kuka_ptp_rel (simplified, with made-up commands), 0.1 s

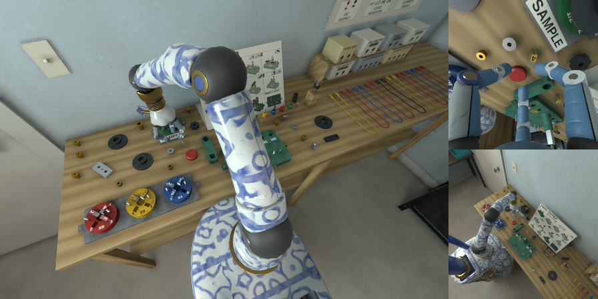R joints -2 35 24 88 -19 67 100, 523 133 97, -8 -12 -99, 38 -92 8, 40, tips 0 -28 146, 24 14 147, -24 14 147. Torso joints 522. Base. Head -22 55. Camera 7 124 675, 53 -21 -82, -37 -93 0

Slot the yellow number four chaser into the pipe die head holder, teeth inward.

PTP_REL {A1 -0.08, A2 0.93, A3 -0.93, A4 0.13, A5 0.21, A6 -1.37, A7 1.82}
